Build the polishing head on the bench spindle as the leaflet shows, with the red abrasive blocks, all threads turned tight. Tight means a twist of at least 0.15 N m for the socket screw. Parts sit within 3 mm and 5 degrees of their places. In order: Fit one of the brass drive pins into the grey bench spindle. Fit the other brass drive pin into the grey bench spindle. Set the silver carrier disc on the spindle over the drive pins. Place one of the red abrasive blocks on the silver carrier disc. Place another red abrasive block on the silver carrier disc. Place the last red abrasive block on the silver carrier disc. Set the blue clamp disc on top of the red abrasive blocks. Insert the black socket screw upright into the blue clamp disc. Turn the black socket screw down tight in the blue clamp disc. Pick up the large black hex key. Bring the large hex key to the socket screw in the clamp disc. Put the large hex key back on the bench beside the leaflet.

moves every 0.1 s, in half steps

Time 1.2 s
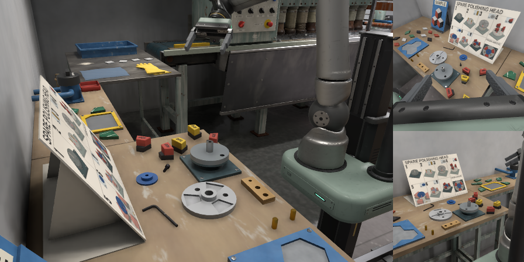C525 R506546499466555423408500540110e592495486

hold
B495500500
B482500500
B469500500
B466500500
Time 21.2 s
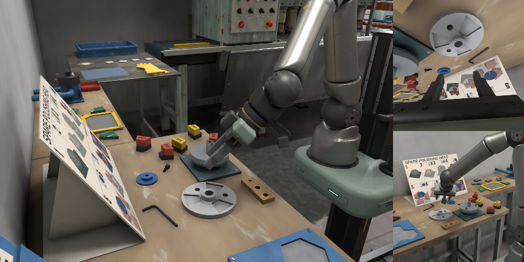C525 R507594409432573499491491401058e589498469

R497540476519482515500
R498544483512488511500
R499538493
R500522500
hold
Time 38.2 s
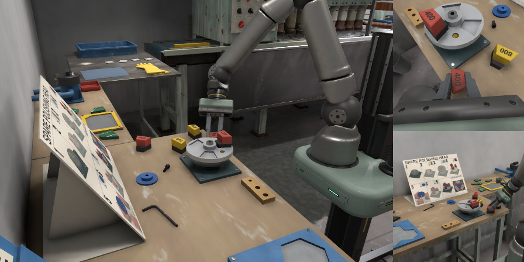C525 R514612477490574434401500515025e581502501

R500432500500496500500
R501410499500492500500
R503404494500484500500
R505412490500472500500
R503436489499464499500
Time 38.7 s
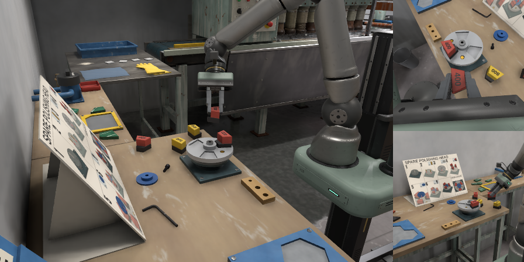C525 R515588476500575434400500499025e590498494

R505464487499462499500
R504484486499462499500
R505494487499462501500
R506498489499462501500
R506500489500462500500
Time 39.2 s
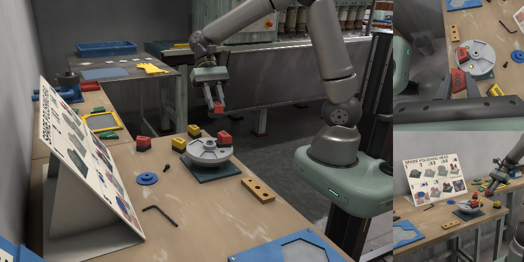C525 R517584473524574438407500464025e583500495

R505500487501462499500e470514511
R506500489500462500500
R506500492500464500500
R505500490500464500500
R502500490500462500500
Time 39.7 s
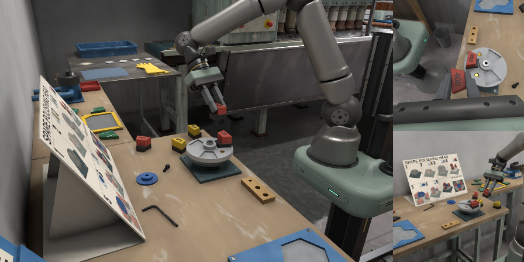C525 R518584470545575450426500433025e576504497

R503500492499462499500
R503500492499462499500
R503500492500462500500
R503500492500462500500
R502500493500462500500
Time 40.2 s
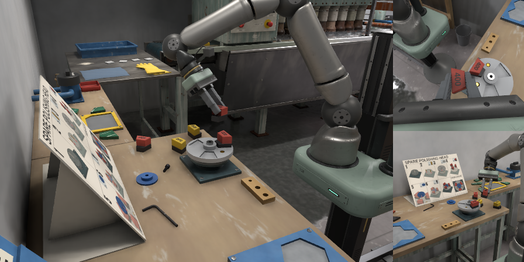C525 R519584468559574467451500413025e568508495

R500500494500462500500
R502500493500462500500
R502500496500472500500
R500500497500488500500
hold
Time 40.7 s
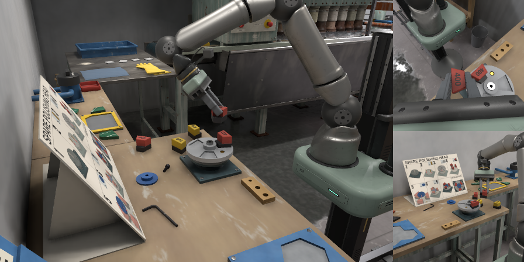C525 R519585466565574484477500403025e564510493

hold
R500498497500484500500
R500498494500468500500
R500500492500462500500
R500500494500462500500e486508491
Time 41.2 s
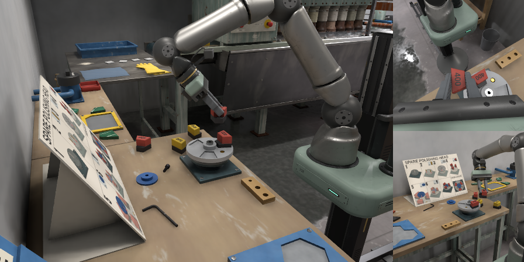C525 R519584465567574497496500400025e562511491

R499500493500462500500
R497500494500462500500
R497500494501462501500
R499500493501462501500
R499500493500462500500
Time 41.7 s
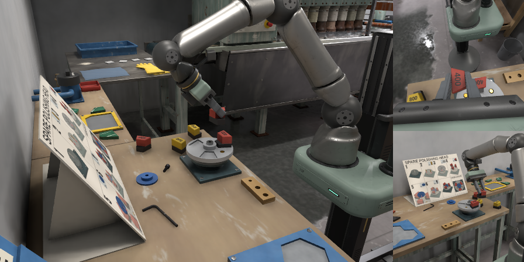C525 R519584464562575524535500406025e560512487

R496500493500462500500
R496500493500462500500
R496500493500462500500
R496498493500462500500
R496498493500464500500e502500493
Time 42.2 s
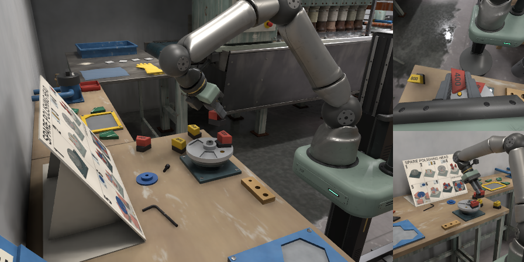C525 R517584462550574544566500425025e560512483

R495500491500464500500
R493500493500462500500
R493500490500462500500
R495500491500462500500
R492498491500462500500
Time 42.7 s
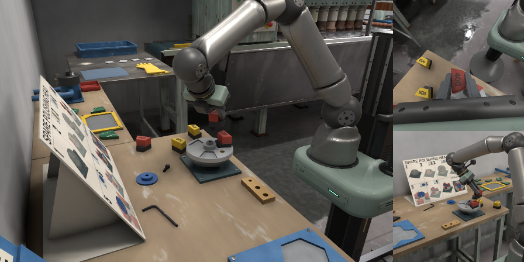C525 R516584459531574559588500453025e561511481

R493498490500462500500
R493500490501462501500
R493500490500462500500
R494498487500462500500
R492500488500464500500e514490504
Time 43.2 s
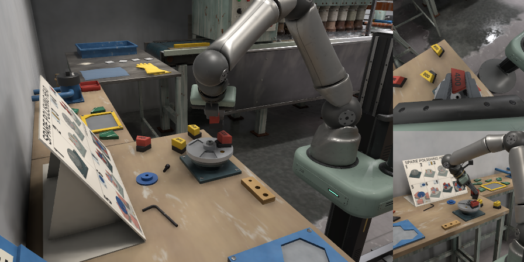C525 R514584456508574567599500488025e566508479

R494500487500464500500
R492500488500462500500
R492500485500462500500
R494500487500462500500
R494498487500462500500
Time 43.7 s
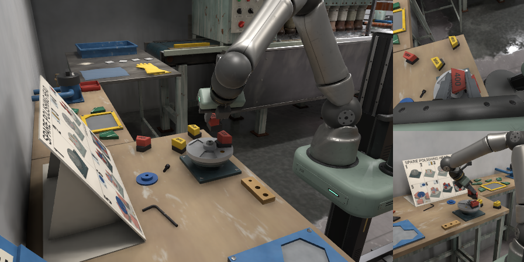C525 R512584453484574565597500524025e572504479

R494498484499462501500
R494500484500462500500
R494500484500462500500
R494500484500464500500e529488509
R494498484500464500500
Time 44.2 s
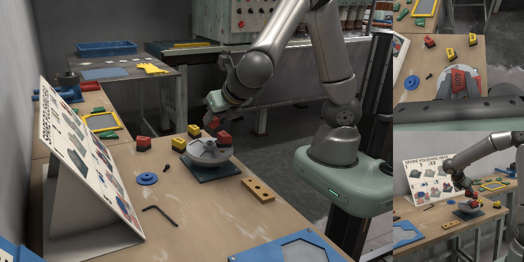C525 R510584449464574557585500553025e580501480

R494498484500462500500
R495498483500462500500
R495500483500462500500
R494500481500462500500
R497498481500462500500
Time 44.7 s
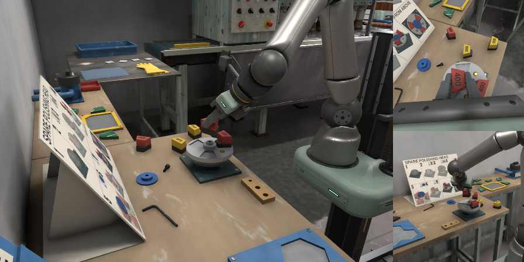C525 R508584443445574539557500582025e592497480

R495500483499462501500
R497502481497462500500
R497502481500462500500
R497508481500464500500
R497516481500464500500
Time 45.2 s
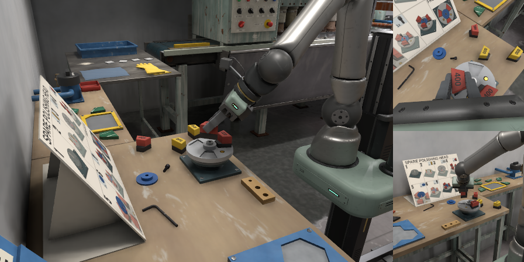C525 R507586438435574517525500597025e605494476

R498530486500470500500
R499540487500478500500
R500542492499486499500
R502536496
R500520500
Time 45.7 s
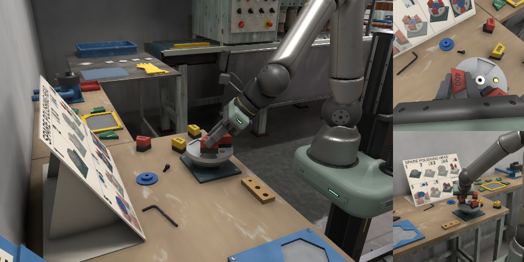C525 R507595436434575506510500599025e600495479

hold
hold
hold
hold
hold
R500506500501500501500e485502511
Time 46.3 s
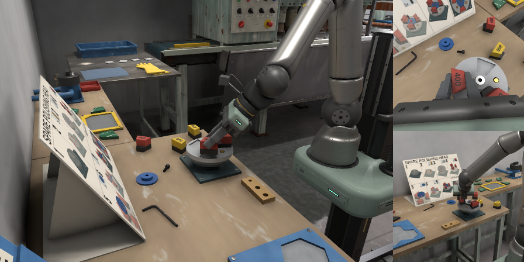C525 R507596436433574507510500599025e599495479

R497512500
R497516503
R500516500
R500510500
hold
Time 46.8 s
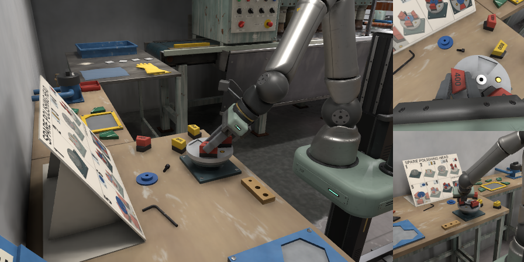C525 R507599436433574507510500599025e593496482

hold
R500502500500500500517
hold
R500502500
hold
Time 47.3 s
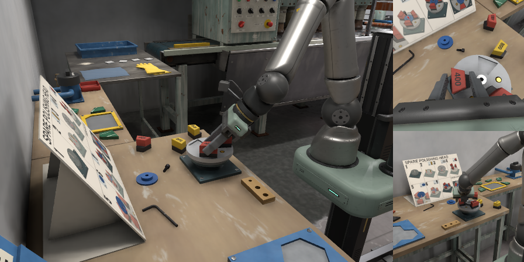C525 R507599436433574507510500599042e593496482

R500488500
R497464503
R484444512
R463440528499504496500
R441458542499506493500
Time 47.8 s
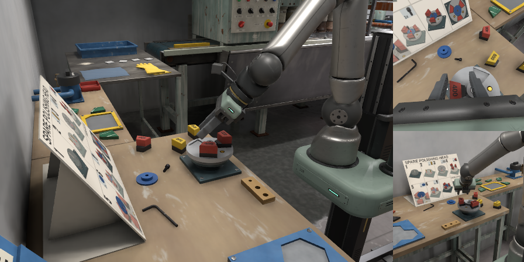C525 R501588440435575508512500599042e603495479

R425488554499508493500
R418514564499508493500
R416524565499508493500
R418526561497508494500e414534557
R418526561497508494500e419538554
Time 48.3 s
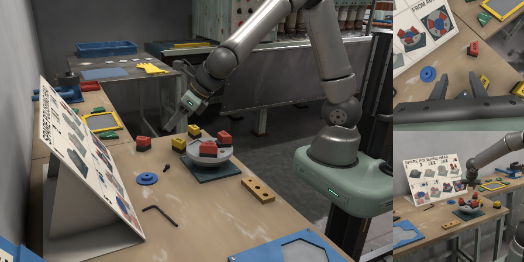C525 R479592457441580511520501598042e582501492

R419526563499508493500e424542547
R418526561500508494500e427546542
R421528558499508496500
R428532555497508494500
R446534538499506496500
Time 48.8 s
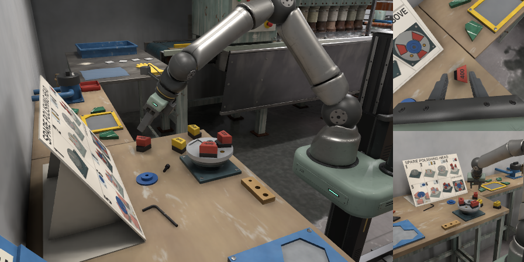C525 R459599472447583514526500597042e563513504

R471540521
R490530507
R499514501
hold
hold
hold
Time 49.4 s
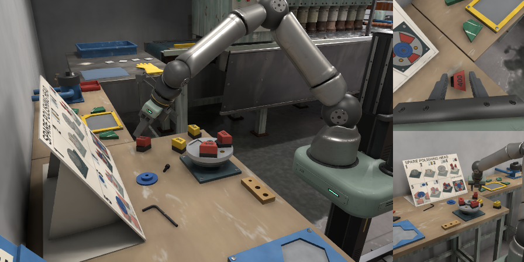C525 R455605475447584515527500596042e558517505

R500518500
R500536500
R500538500
R500528500
R500516500
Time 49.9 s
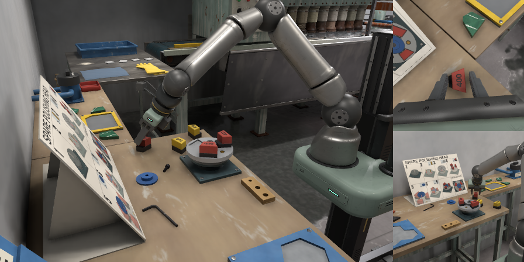C525 R455612475447584515527500596042e555519504

R500508500
hold
hold
R500500500500502500460
R500498500500502500460
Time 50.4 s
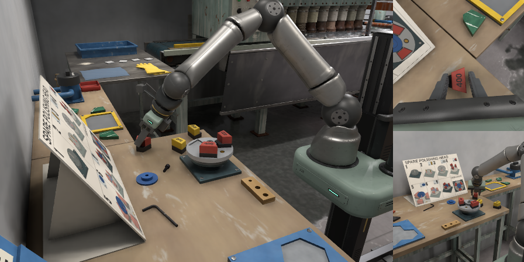C525 R455613475447584515528500596025e555519504

R500498500500500500475
hold
R500496500
R501480499497504500500e507496507
R504464499492510500500
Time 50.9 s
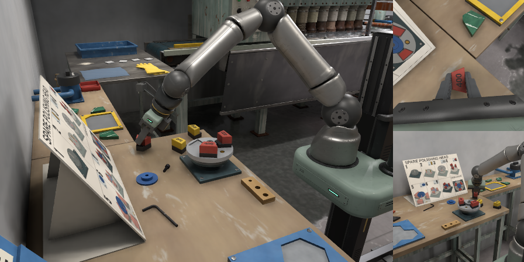C525 R456612475448584515529501596025e555519505

R507464496486518502500
R509474495481526503500
R510484493479528503500
R512490495477528502500
R512492495476530503500
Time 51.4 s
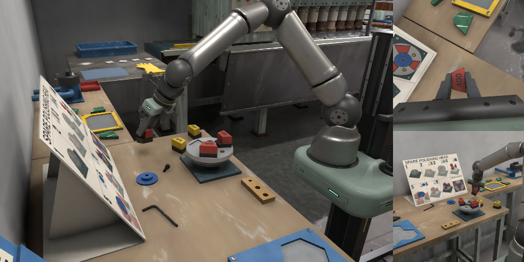C525 R458605473449585512550518585025e560515504

R510494493476530503500
R512496495477530502500
R512496495477530502500
R510496493477530502500
R510496493479530500500
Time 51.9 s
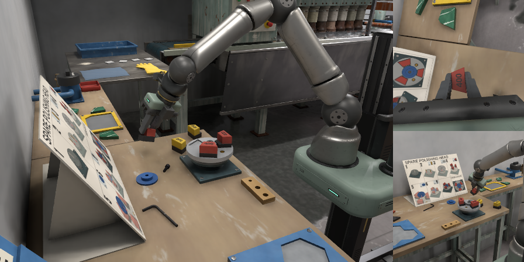C525 R461604472450586507571536561025e563513503

R512496495479530500500
R512496495477530502500e510494502
R512496495477530502500
R512496495477530499500
R510494493477530499500
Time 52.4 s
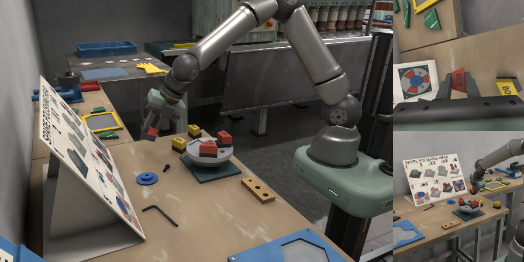C525 R464603470451587503584546530025e566511503

R509496495479530500500
R512496495479530500500
R512496495477530499500
R512494495477530499500
R510496493479530498500
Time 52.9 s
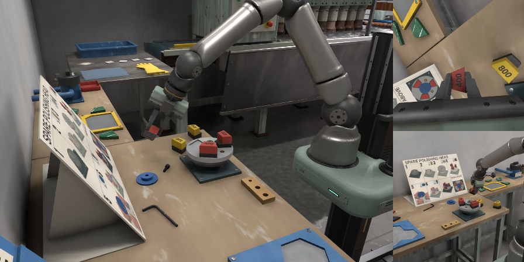C525 R467602469452587499587548494025e569508501

R512496495479530498500
R512496495478530496500
R512494495479530498500
R510496493479532498500
R512496492478530496500
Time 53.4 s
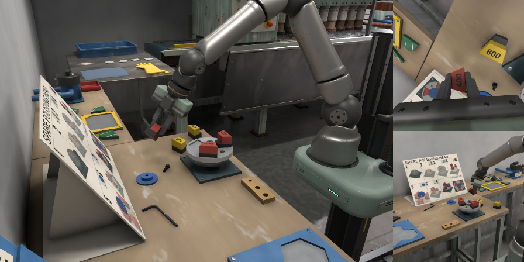C525 R470601467453588495583542463025e572506499

R510496496480528496500
R506496497487518498500
hold
hold
R504498499493512498500
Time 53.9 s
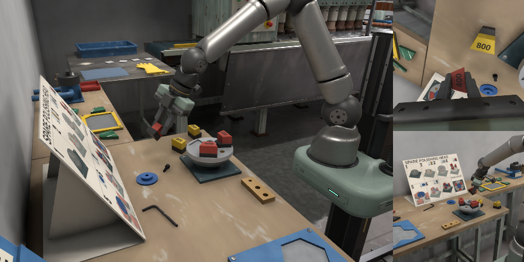C525 R472600466454588493576535445025e573505499

R510496496483526496500
R512496495479530495500
R512496495479532495500
R512496495479532495500
R512494492479530495500
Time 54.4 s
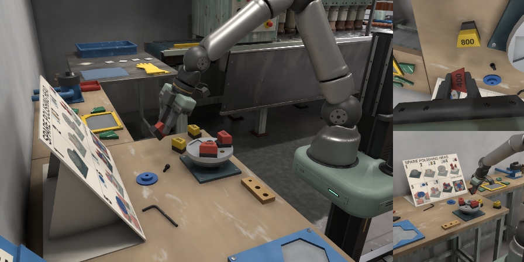C525 R474599465455589489558520421025e576504497

R510494496479530495500e508496503
R512494495479530495500e510496502
R510496493479530495500e510496496
R510496493481532493500e509496495
R512496495479532492500
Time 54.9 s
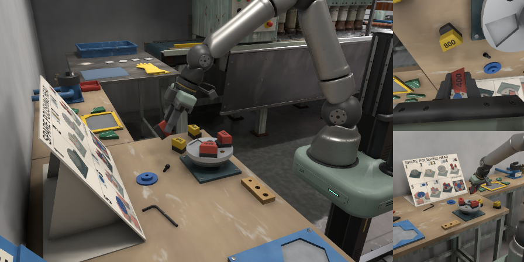C525 R477598463456589485533500405025e579502496

R512496495479530492500
R512494495481530493500
R510494493481530493500
R510496493481530491500
R512496495481530491500
